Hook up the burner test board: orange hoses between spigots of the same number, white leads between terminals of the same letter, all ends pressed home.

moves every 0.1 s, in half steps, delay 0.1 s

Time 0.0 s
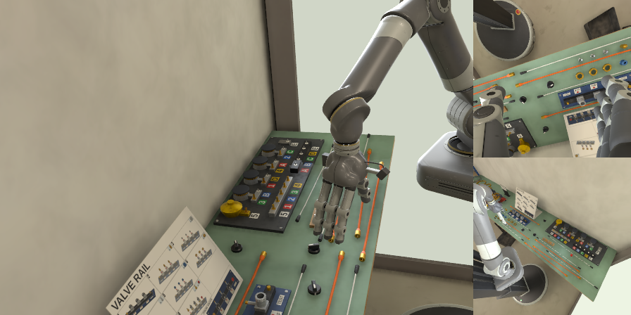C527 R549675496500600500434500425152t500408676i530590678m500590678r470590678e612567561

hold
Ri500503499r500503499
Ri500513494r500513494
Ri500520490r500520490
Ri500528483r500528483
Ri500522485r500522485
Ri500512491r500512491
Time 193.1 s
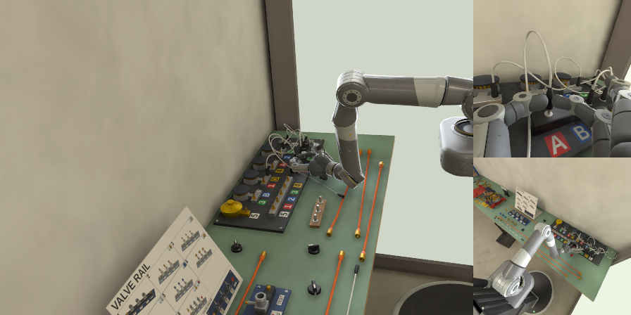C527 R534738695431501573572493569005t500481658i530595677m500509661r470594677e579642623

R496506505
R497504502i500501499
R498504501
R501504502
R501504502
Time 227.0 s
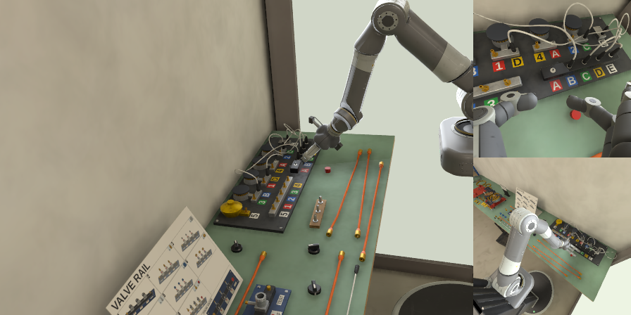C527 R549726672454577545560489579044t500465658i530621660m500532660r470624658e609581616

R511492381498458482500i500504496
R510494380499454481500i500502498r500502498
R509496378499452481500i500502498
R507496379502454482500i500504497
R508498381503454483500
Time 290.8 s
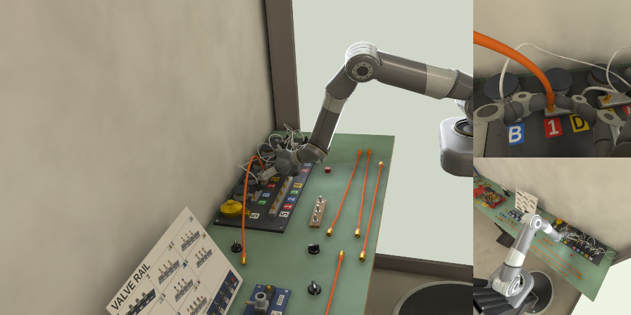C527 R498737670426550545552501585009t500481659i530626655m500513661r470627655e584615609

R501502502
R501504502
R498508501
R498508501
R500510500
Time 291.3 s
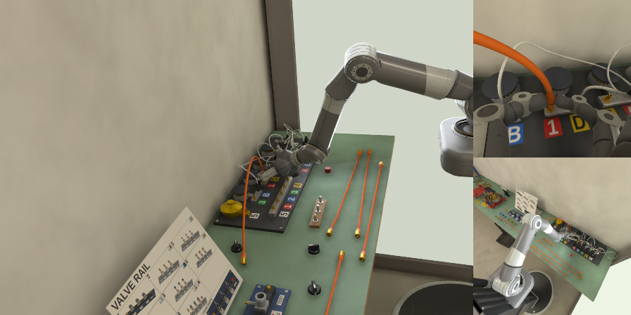C527 R497739671426550545552501585009t500481659i530626655m500513661r470627655e583616610

R500510500
R500510500
hold
hold
hold
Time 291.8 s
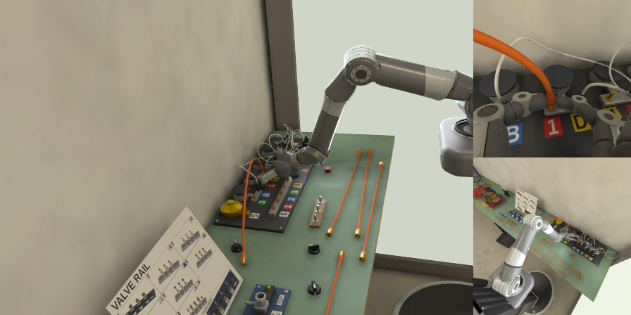C527 R497740671426550545552501585009t500481659i530626655m500513661r470627655e582618610

R502504499
R502506499
R502510499
R502516499
R502522499
R502526499
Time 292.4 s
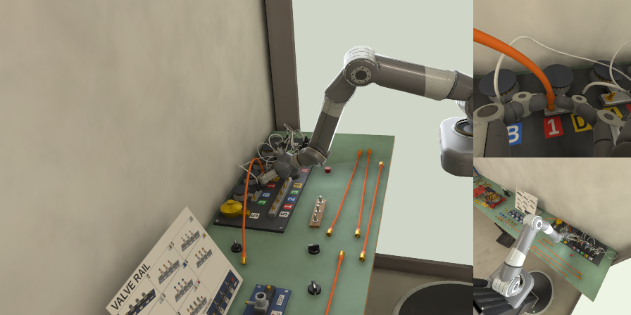C527 R497742671426550545552501585009t500481658i530626655m500513661r470627655e582619610

R503524498
R502528499
R502534499
R503540498
R502542499
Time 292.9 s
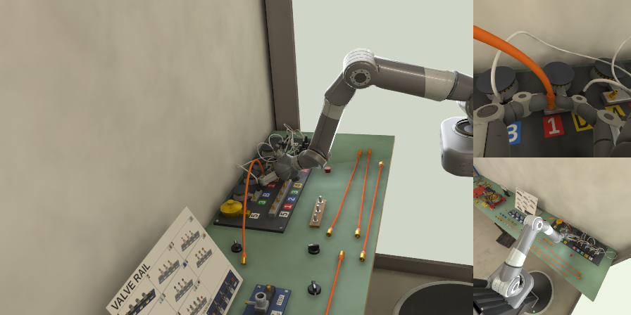C527 R497743671425549545552501585009t500481658i530626655m500514661r470627655e581621611

R503540498
R503542498
hold
hold
hold
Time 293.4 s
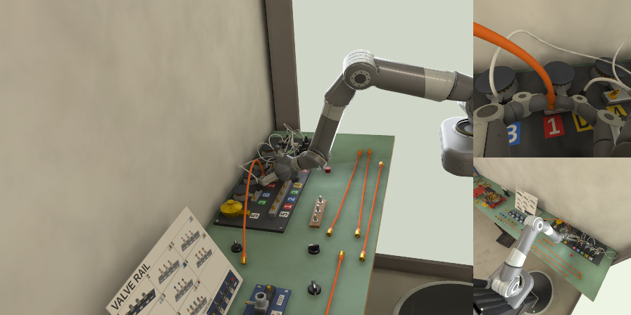C527 R497743671425548545552502585010t500481658i530626655m500514661r470627655e581622611

R502530499
R502518499
R502506499e500498493
R500498500e500496493
R500496500e501496497
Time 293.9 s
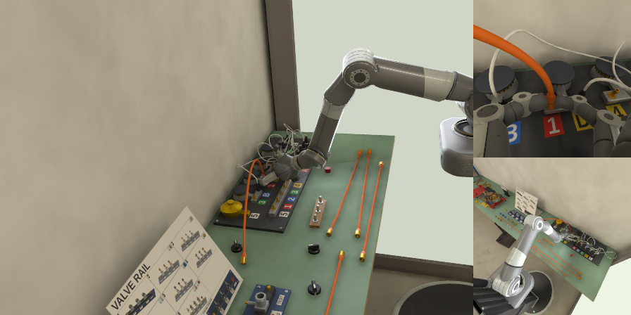C527 R497743671426550545552501585009t500481658i530626655m500514662r470627655e582620610

hold
hold
R500500500t500496500i500499502m500497494r500498502
R500502500t500486500m500518497
Rt500479500m500526496
R501500497t500481501
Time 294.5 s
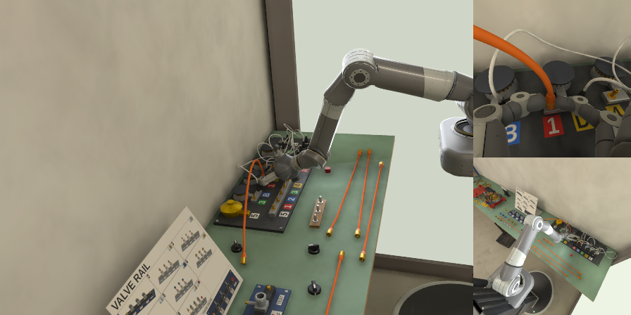C527 R497743671426550545552501585031t500472658i530626656m500525658r470625657e582620610

R508490494t500492501m500509501
R517478486t500496501m500499502
R533466477t500499501m500496502
R549456472t500501500
R566450462t500502499e528436474
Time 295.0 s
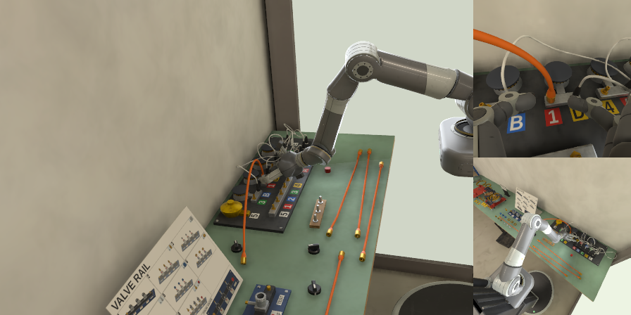C527 R504736666426550545552501585047t500463659i530625657m500533660r470625657e585611608

R581452452t500502499e534434468
R593458449502498496500e536436471
R602468457506494491500t500501500e536440475
R606478488513486479500e538446491
R607486519517480469500e540450509
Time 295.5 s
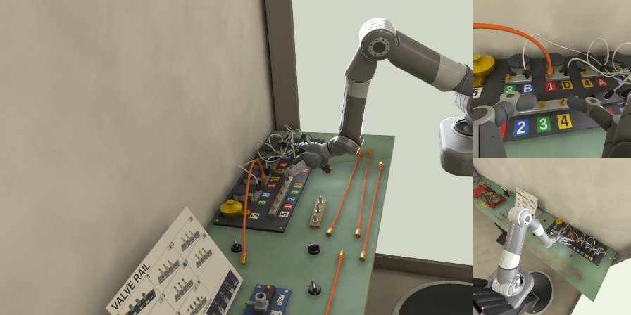C527 R531725656428554543547492588045t500465658i530625657m500533660r470625657e595594602

R599492542520474462500e537456523
R589496556520470462500e534464528
R582498560519470460500e531470532
R577498556519470460500e530470530
R573496554517468462500e529474529
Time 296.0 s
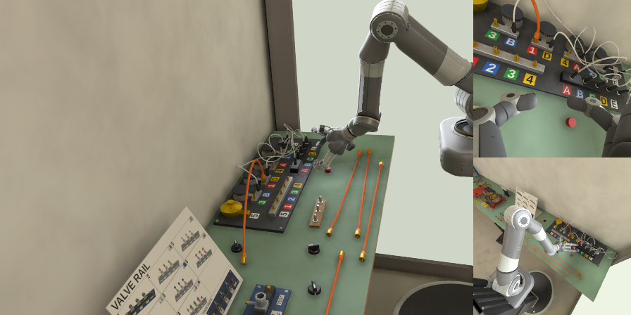C527 R555724669439570537513463592045t500465658i530625657m500533660r470625657e604584609

R572500553516468463500
R571498551516466463500
R568498550514464464500
R567498549512464465500
R567498549512464465500e522488526
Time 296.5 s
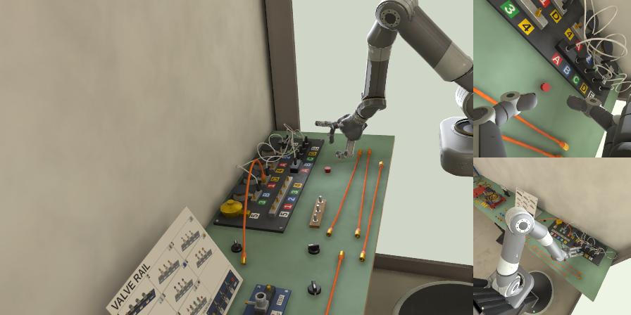C527 R575724683454584530468453582045t500465658i530625657m500533660r470625657e612578618

R568498550512464465500e520492525
R569500548510462464500e517494529
R571500551508460466500e512500528
R574504551506460467500e501508526
R578510554506460467500
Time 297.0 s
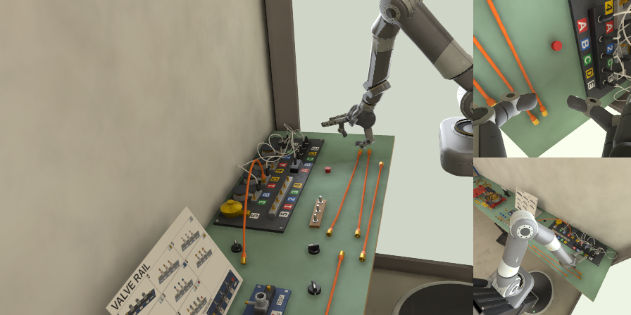C527 R595724698473593525427463557045t500465658i530625657m500533660r470625657e616578626

R579518555504462466500
R575524553501466470500
R569526548500470476500
R555522538500478483500
R540516526502484489500
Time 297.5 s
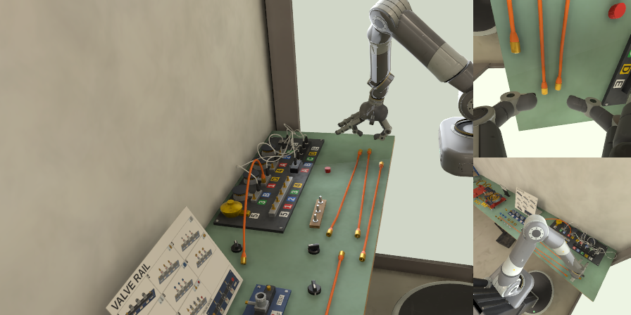C527 R615730711489597520406483530045t500465658i530625657m500533660r470625657e610587635

R522508514501492494500
R505502504
hold
hold
R498528511499514496500t500506500m500496500
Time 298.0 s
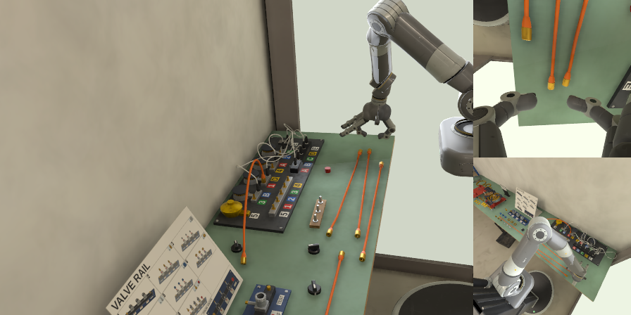C527 R618731713491598520405486527045t500465658i530625657m500533660r470625657e610588637

R496556522498528494500t500507500m500495500
R494568526497532492500m500495500
R495564528497534492500t500504500m500495500
R495558525498532494500t500503500m500495500
R496548522497530495500t500498500m500499500
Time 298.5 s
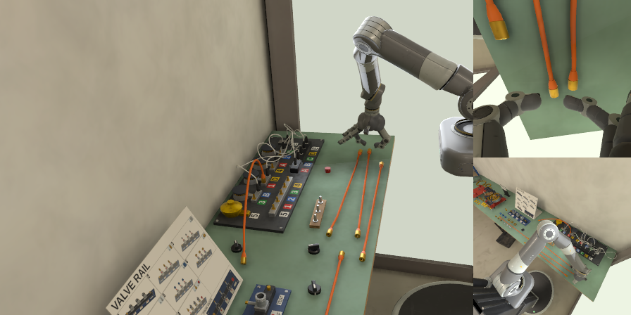C527 R617748720504598518416493554031t500472658i530625657m500526660r470625657e597608642

R498536516498518497500t500505497i500498501m500490495r500498501
R501526509t500501500i500500499m500499500r500500499
R501516502t500506497i500499501m500489496r500499501
R501508502t500500501i500504496m500503503r500502498
R506504498501498502500m500504502
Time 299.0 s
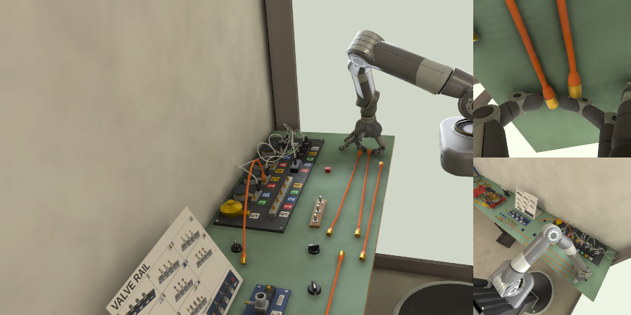C527 R617755722507598517421495561019t500475656i530621660m500518657r470625657e594615645

R513502494501496502500i500504496m500507503
R515500490501494502500i500503497m500503501r500504496
R514500488501490502500t500498501i500503497r500505496
R513500487500484500500t500498501
R512500485500480500500i500503497r500504496
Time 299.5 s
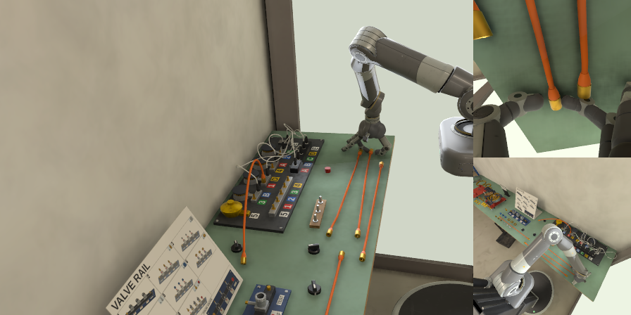C527 R620755720504598518416494554026t500475657i530619662m500524660r470624658e597612647

R512500485501478502500i500503497r500501499
R510502483501476502500i500503497
R507502488500484500500t500498502i500506494
Ri500507494
hold
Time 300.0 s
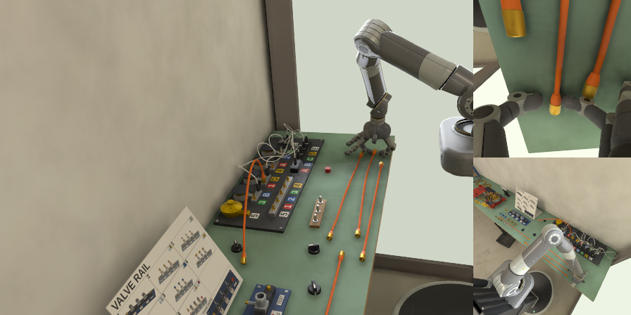C527 R622755717501598519408493540027t500474657i530619662m500524660r470625657e601608648

Ri500504497
R500502500i500503497
Rt500498502
Rt500503501m500496500
R496502501t500504500m500495500
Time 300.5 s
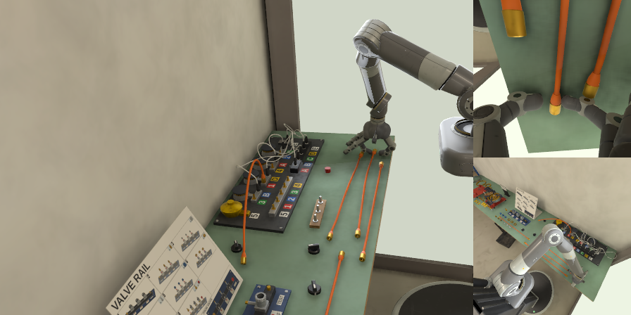C527 R623755717501598518408493540026t500475658i530625657m500524660r470625657e601608648

R494502502t500504500m500495500
Rt500504500m500495500
Rm500495500
Rt500503500m500495500
Rt500503500m500495500
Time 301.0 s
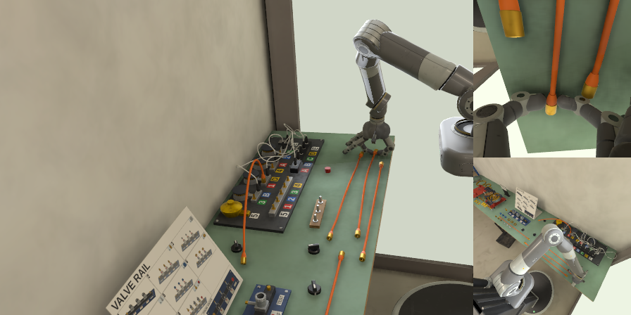C527 R622755717501598518409493540014t500479658i530625657m500517661r470625657e601608648

Rt500499500m500499499
R498502501503500501500t500500499i500496503m500496497r500497503
R497498502515500497500t500501499i500493506r500493506
R498494501525502495500t500502499i500493506m500496498r500493506
R499492496529504493500i500492506r500493505e465508449
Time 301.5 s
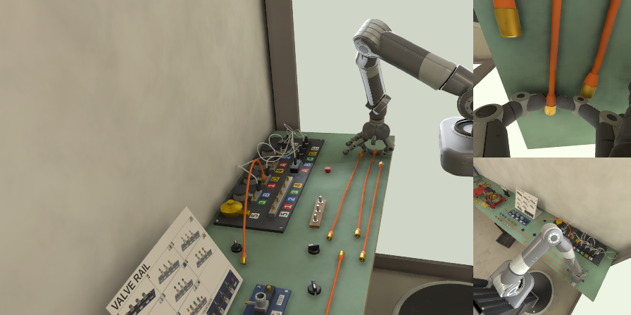C527 R621754717503596528409491539012t500479657i530619661m500515659r470619662e600607645

R502492496526504492500i500492506r500494505e442532426
R500492500526502492500i500492506r500494505e429558410
R500492500530504491500i500492505m500497499r500494504e423584390
R501490502535504491500i500494504r500499501e424602368
R498488501535504488500t500502499r500501499
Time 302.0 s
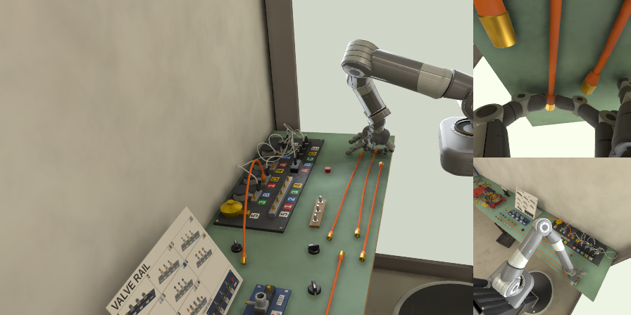C527 R622752717511584552409487540010t500480657i530608670m500514659r470611668e582623620

R498488501537504487500i500498501m500497499r500499500
R498490501536504485500t500503499r500500499
R500492500531504486500
R500494500520504491500
hold
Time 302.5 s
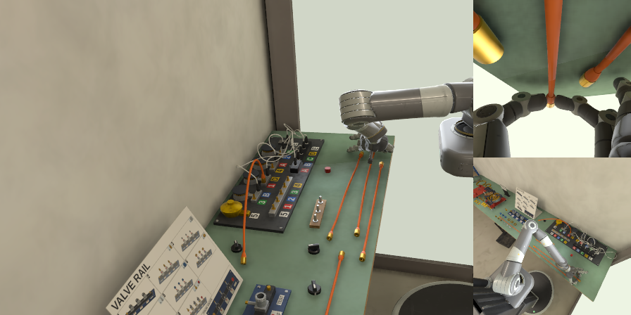C527 R622749718522565573409486540010t500480657i530606671m500514660r470607671e576649592

hold
hold
hold
hold
hold
R500492500t500508496i500502499m500486492r500508494
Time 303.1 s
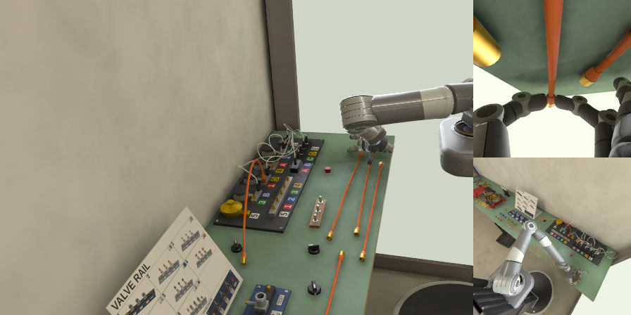C527 R622749718523564573409487540010t500480657i530606671m500514660r470607671e576649591

R500482500t500517490m500474482
R498470501t500525483i500498501m500463469r500505496
R498462501t500526482i500493504m500462468r500501499
R498464501t500527481i500492504
R500472500t500528480i500492504m500462468r500501499
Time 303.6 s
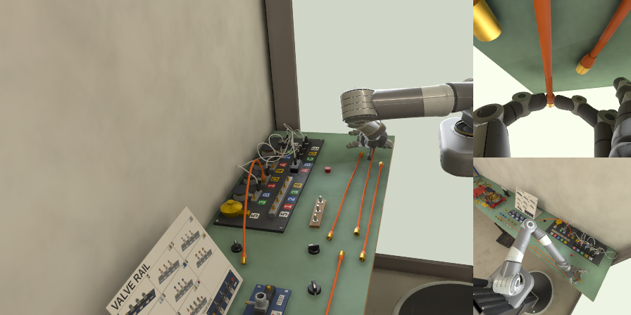C527 R622742718522564573409486540009t500480659i530603672m500513659r470607671e577641591

R500484500i500494503
hold
Ri500497501r500504498
hold
hold
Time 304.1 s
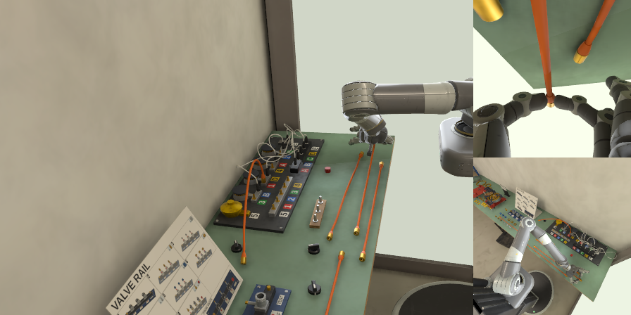C527 R622739718523564573409487540009t500481659i530595676m500513660r470605672e577638591

R496486501
R489472502497498502500r500499500
R479460502492496510500
R471454500488496518500t500527479r500498501
R461450500482494524500r500495503e541372550
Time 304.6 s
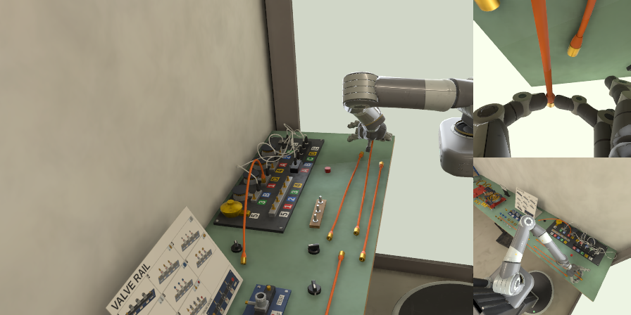C527 R618732718518568571409483538009t500481659i530594676m500513660r470606671e580622596

R457452500480490531500e554370558
R456456499479490533500e569372566
R454458497478490535500e585376575
R449462496475490539500
R443468495472490544500
